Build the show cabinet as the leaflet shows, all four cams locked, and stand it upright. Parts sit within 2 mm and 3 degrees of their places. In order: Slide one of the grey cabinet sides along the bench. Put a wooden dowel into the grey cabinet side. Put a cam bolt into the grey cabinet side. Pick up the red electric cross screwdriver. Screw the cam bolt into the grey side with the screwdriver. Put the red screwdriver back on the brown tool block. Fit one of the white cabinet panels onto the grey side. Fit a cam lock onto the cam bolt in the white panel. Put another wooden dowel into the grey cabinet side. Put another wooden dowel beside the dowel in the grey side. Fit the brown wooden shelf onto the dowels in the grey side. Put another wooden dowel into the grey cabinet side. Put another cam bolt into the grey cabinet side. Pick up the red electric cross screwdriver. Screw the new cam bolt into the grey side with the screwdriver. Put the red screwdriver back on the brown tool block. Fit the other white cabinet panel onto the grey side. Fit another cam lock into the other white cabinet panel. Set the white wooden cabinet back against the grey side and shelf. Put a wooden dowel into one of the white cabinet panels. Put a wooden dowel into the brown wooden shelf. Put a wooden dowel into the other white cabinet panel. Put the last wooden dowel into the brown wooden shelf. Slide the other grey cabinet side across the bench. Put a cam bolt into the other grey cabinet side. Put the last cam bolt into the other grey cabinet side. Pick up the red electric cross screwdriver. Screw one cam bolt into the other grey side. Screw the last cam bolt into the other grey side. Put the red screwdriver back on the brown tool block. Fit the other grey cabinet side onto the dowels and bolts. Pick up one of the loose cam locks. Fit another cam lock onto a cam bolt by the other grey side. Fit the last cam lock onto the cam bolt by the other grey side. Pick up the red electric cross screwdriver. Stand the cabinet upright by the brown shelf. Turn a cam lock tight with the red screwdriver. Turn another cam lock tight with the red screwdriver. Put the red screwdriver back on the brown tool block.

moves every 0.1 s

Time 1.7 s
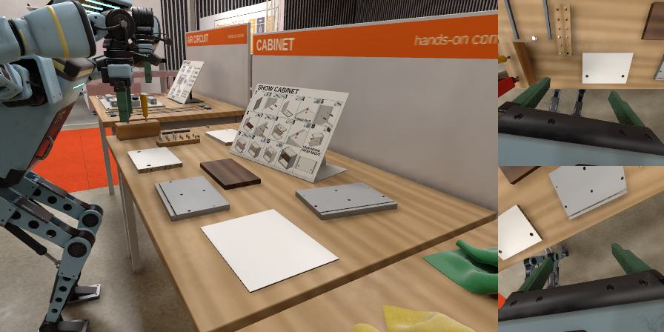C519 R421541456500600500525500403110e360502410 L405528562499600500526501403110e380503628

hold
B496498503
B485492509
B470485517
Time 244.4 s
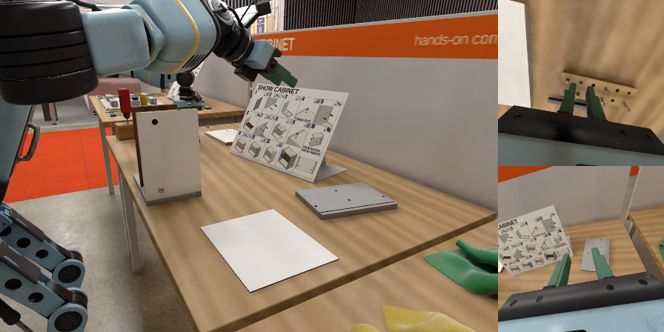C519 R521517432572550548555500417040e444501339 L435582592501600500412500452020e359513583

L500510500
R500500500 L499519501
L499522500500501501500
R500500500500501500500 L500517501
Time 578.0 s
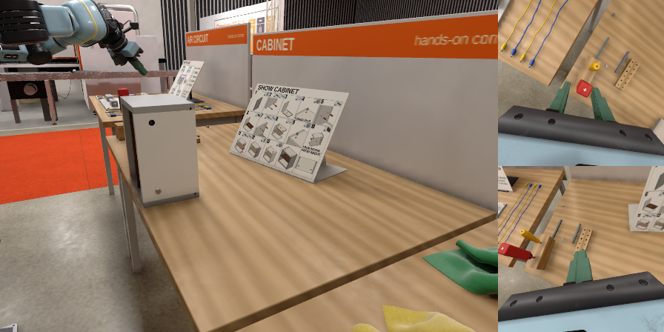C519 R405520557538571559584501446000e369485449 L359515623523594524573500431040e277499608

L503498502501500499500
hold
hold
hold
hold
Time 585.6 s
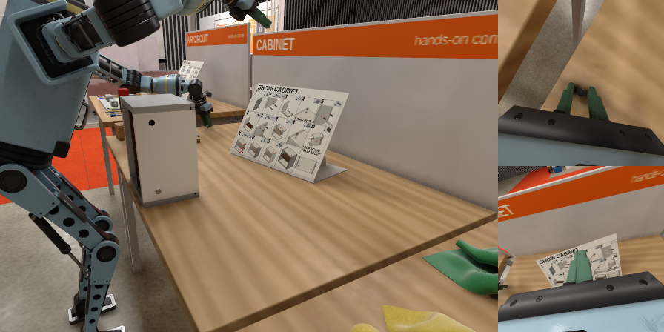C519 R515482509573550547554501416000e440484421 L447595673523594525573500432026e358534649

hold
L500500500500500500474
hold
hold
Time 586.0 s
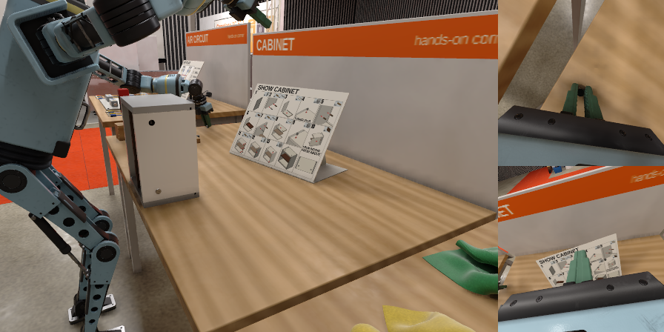C519 R515482509573550547554501416000e440484421 L446595673523594524573500432013e358534649

hold
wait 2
L500496500
L499490500
L498481500500501499500
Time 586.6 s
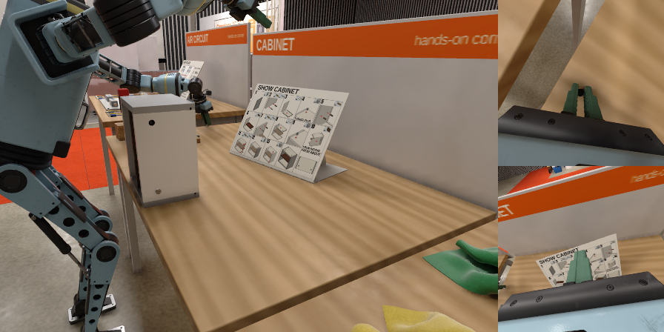C519 R515482509573550547554501416000e440484421 L446592673523594524573500432012e358534650

L496474499500502499500
L489467499501505500500
L482463498501508500500
L474461497500511499500e468485523
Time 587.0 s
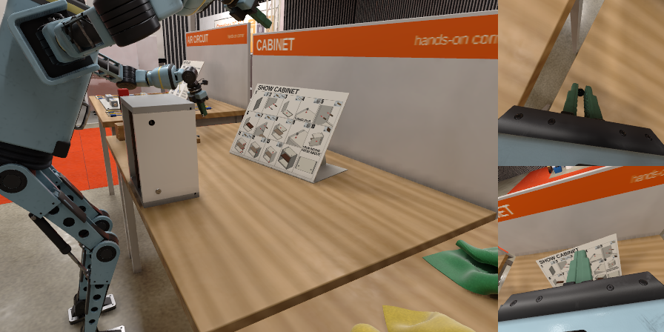C519 R515482509573550547554501416000e440484421 L441577672526594523567500425012e351530655

L468460496500514499500
L466459495500515499500
L466458495500515499500
L467459495500515499500
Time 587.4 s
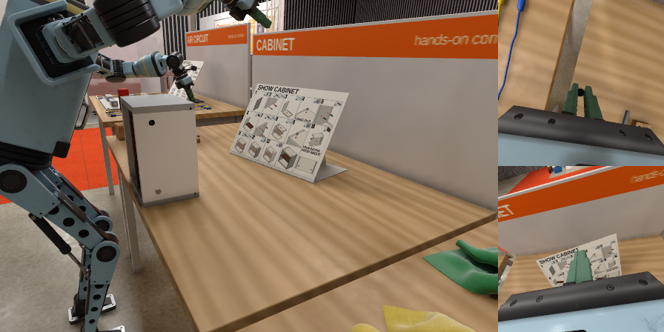C519 R515482509573550547554501416000e440484421 L426559670533593518549499413012e334523664

L467459495501515499500
L466459495501515499500
L466458495500515499500
L467458495500515499500
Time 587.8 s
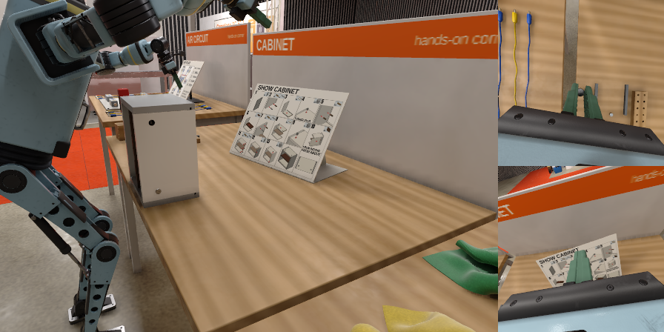C519 R515482509573550547554501416000e440484421 L412542668538592511529500404012e319515668

L467459495500515499500
L468461495500515499500e468475502
L470464496500513499500
L478473497500510499500
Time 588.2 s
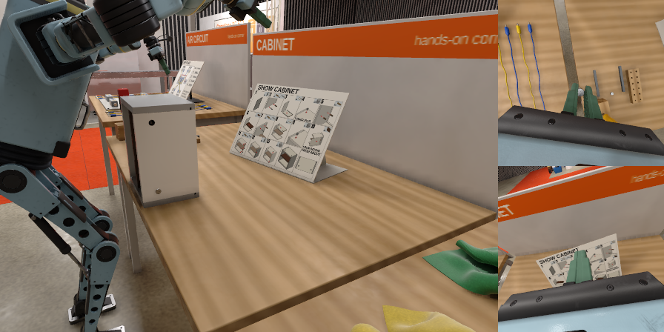C519 R515482509573550547554501416000e440484421 L399525666542591504510500400012e306505669

L487483498500507500500
L494492499
hold
hold
hold
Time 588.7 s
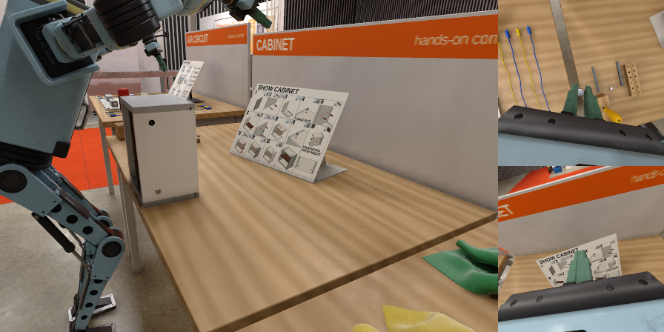C519 R515482509573550547554501416000e440484421 L397522665542591502505500400012e303502669

B496500500
B486500500
B471500500
B457500501
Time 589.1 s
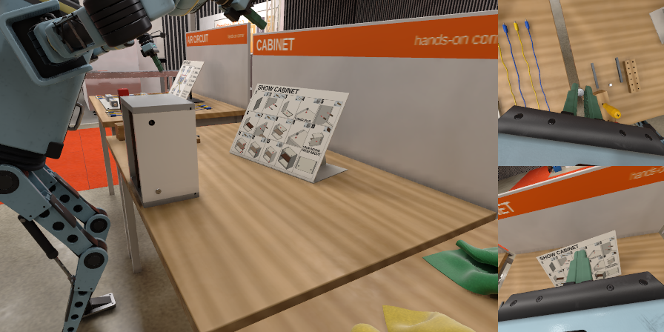C519 R509483506572551547554501416000e435484418 L391523662541591502505500400012e298502666

B447500501
B442500501
B441500501
B445500501
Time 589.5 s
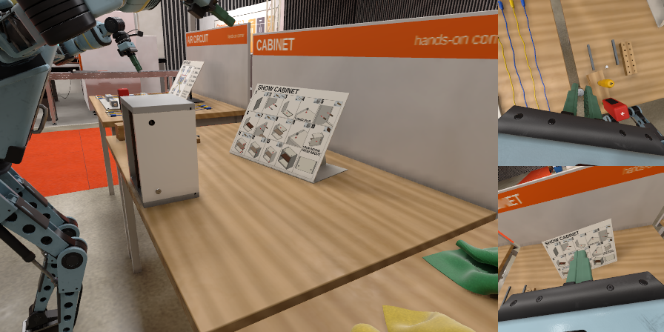C519 R486482494573550547554501416000e414484407 L367522650542591502506500400012e276502654

B453499501
B464499501
B478500500
hold
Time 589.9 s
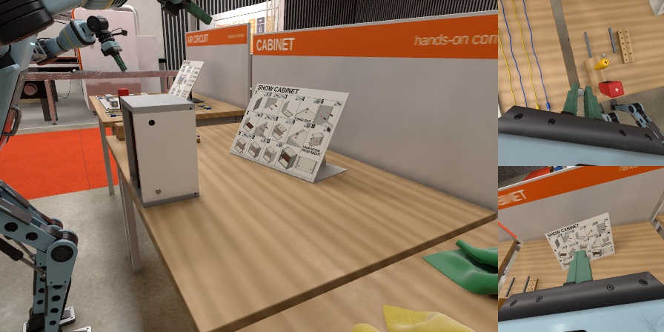C519 R473481487573550547554501416000e400484400 L355522643542591503506500400012e261502646

B501504500
B502510500
B500517500
B499522500
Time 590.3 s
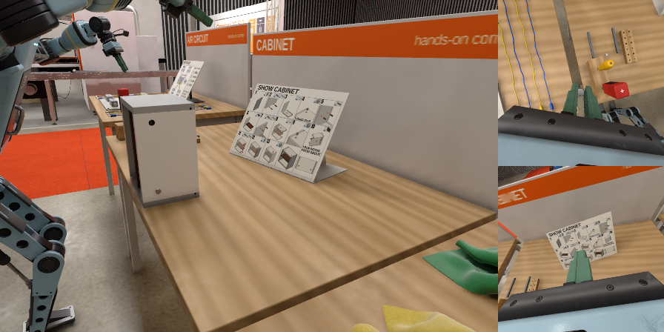C519 R472482492572550547554501416000e398484403 L354522648541591502506500400012e260502650

B499527500
B500530500
B500533500
B500535500
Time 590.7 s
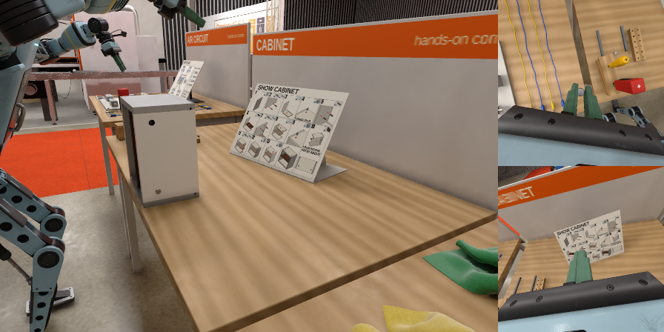C519 R467482502572550547554501416000e392484414 L348522658542591502506500400012e254502661

B499536500
B500535500
B500533500
B500530500
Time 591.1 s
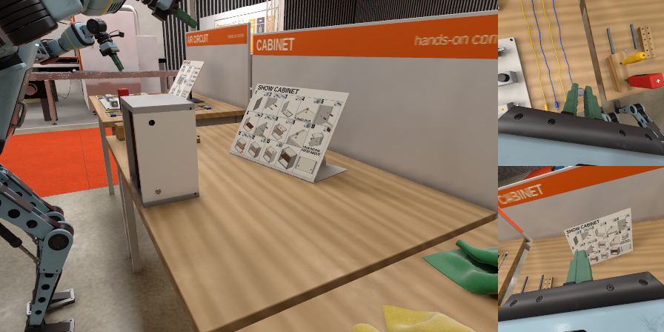C519 R458482517573550547554501416000e385484427 L340523673542591502506500400012e247502674

B500526500
B500521500
B500516500
B500510500
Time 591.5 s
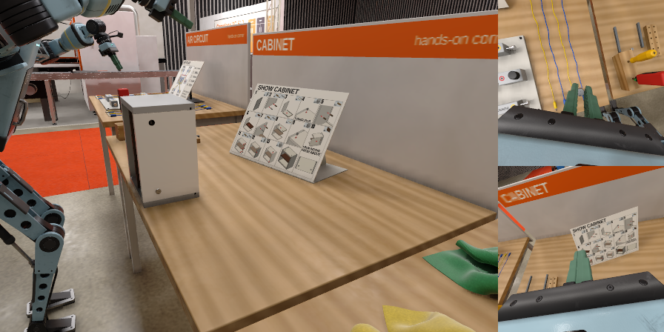C519 R454482525573550547554500416000e380484436 L336523680542591502506500400012e242502683

hold
hold
hold
R502503507497498501526
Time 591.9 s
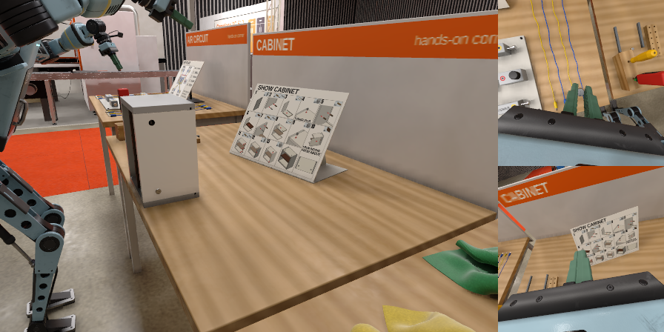C519 R455482525572550547554500416000e380484437 L336522680542591502506500400012e242502683

R504507517494495501500
R507514532489491502500
R510520542485487503500
R509524548483484504500
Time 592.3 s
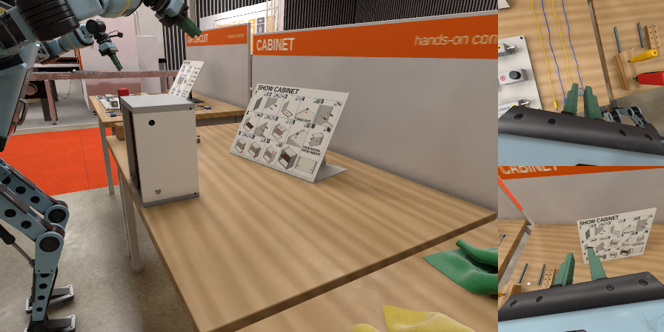C519 R458489540563561548567488427026e387482447 L336522681542591502506500400012e242502684

R505527550483483504500
R500531549484483503500e520494545
R496534547486484503500e516496542
R493536544487484504500e513500541
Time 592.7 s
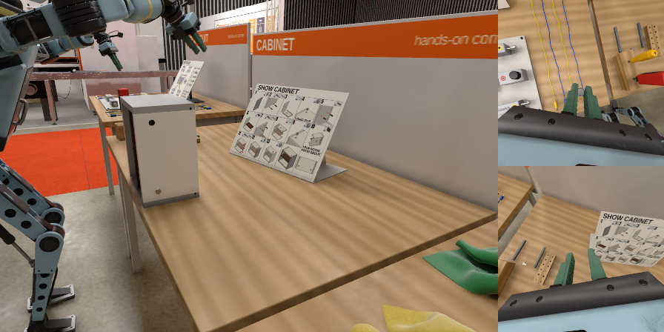C519 R457503561548575545583478450026e396479466 L336523681541591502506500400012e241502684

R490540542488484504500
R487539540490484504500
R485543538491485504500
R482541537492485504500
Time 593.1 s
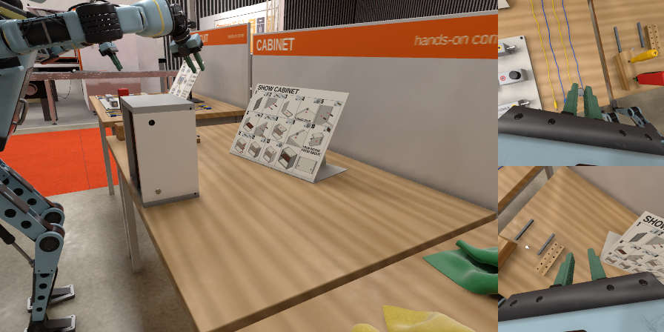C519 R452518576534584543593477471026e400483483 L336523681542591502506500400012e241502684

R479542535493485504500e504512533
R477542533494485504500
R476542532494485504500
R474542530494486504500
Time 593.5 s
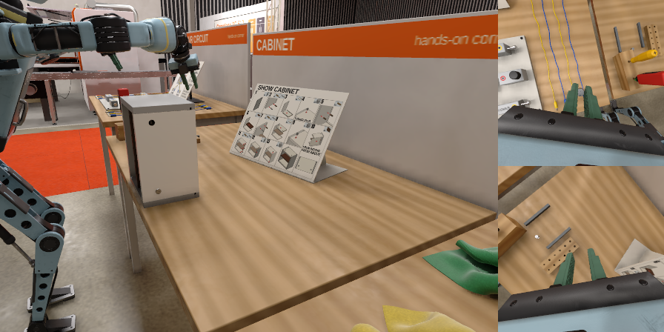C519 R441539592518590539598481498026e401490497 L336522681542591502506500400012e242503684

R472544528495486504500
R471543527496487504500
R470542526497487504500e495519527
R468542525497487504500e493519527
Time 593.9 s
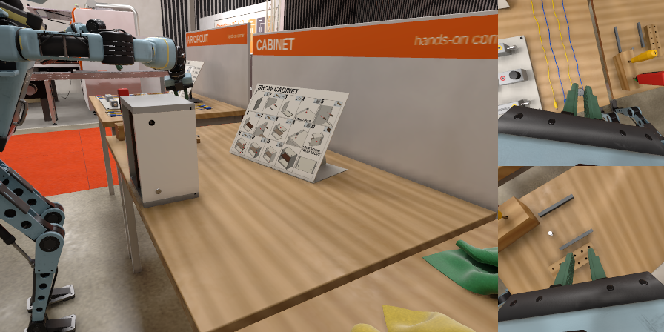C519 R428557603505593536597488519026e399499510 L336522681542591502506500400012e242503684

R467542523497487505500e491522527
R465542522498487505500e490523526
R464541522498487505500
R464538521499487504500
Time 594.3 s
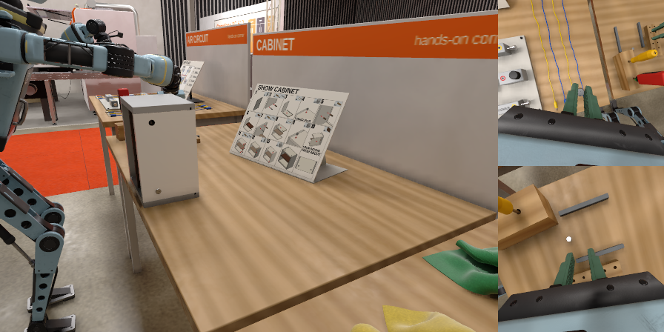C519 R412575613491594532592496538026e394508521 L336522681542591502506500400012e242502684

R465534518499488504500
R474526513499491503500
R483516508500495502500
R493507504500498501500
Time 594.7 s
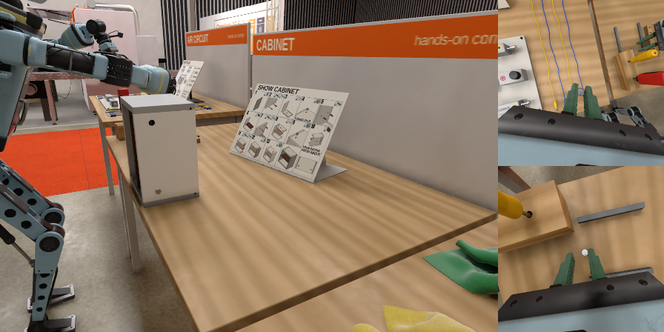C519 R403585617484594530588500548026e389516529 L336522681542591502506500400012e242502684

R498502501
R500500500
hold
hold
R502508503500499500500
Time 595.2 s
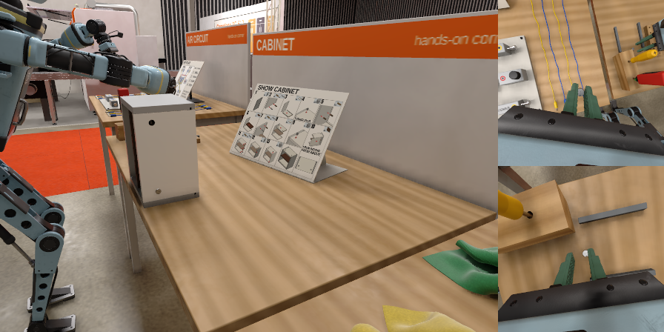C519 R402585617483594529587500549026e388516529 L336522681542591502506500400012e242502684

R504517505
R503520504
R502517502501500500500
R501510501
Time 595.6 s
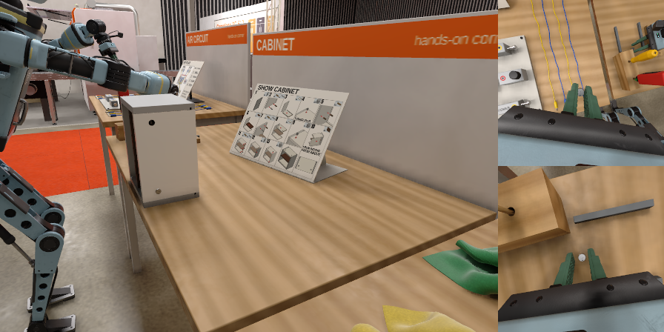C519 R403592619483594529587500550026e385521534 L336523681542591502506500400012e242502684

R500504500
hold
hold
R501501500
R501503500
